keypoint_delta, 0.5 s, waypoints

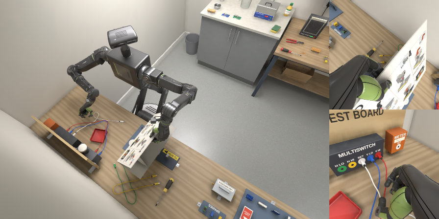R -689 1254 720, 9 84 -54, -99 5 -9, 13, tips 17 27 107, 17 67 108, 7 43 74, -10 40 66, -21 39 59. L -123 960 420, -67 72 18, -31 -50 81, 0, tips 22 -46 121, 23 -59 124, 6 -52 122, -10 -43 56, -22 -42 51. Base. Camera 1364, -5 85 53, 100 5 0

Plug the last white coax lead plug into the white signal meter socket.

R579493486547510562562508526t500500500m500500500r500500499l500500500 L500500500500499500500499501t497460467i496526486m499518487r500499500l501501501 B500500500
